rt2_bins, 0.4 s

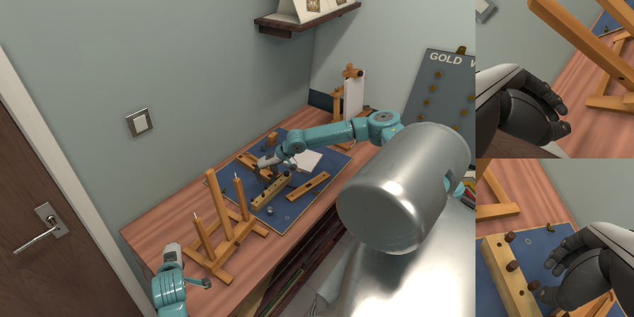R 582 -263 901, 0 0 -100, 87 49 0, 25, tips 15 27 124, 24 67 125, 7 66 126. L 538 211 924, 27 -10 -96, -83 48 -28, 8, tips 16 -35 124, 23 -58 125, 6 -58 125. Base. Camera 67 376 1696, 56 -53 -64, -72 -69 -6

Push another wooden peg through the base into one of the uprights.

0 127 127 113 128 128 128 190 128 128 128 128 128 128 128 128 128 128 128 128 128 128 128 234 128 128 128 128 128 128 128 128 128 128 128 128
